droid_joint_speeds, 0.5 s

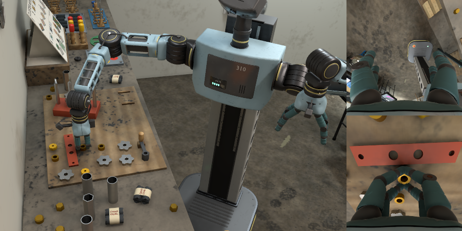R joints 87 82 -106 94 -92 71 -29, 422 -474 28, 0 0 -100, -76 -65 0, 0, tips 19 -3 130, 19 4 130, -19 2 130, -19 -4 130. L joints 138 66 -104 109 -61 112 -44, 377 293 364, 0 0 -100, 0 -100 0, 112, tips 19 66 131, 19 -66 131, -19 -66 131, -19 66 131. Torso joints 641. Base. Camera 1368 267 1051, -75 -29 -59, -40 91 6

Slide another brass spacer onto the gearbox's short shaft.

[0.18, 0.55, 0.26, 0.21, 0.01, 0.43, -0.14, 1.00, 0.000, 0.000, 0.000, 0.000, 0.000, 0.000, 0.000, 0.000, 0.000, 0.000, 0.000, 0.000, 0.00, 0.00, 0.00, 0.00, 0.00, 0.00, 0.00, 0.00, 0.000, 0.000, 0.000, 0.000, 0.000, 0.000, 0.000, 0.000, 0.000, 0.000, 0.000, 0.000, 0.000, 0.000, 0.000, 0.000]
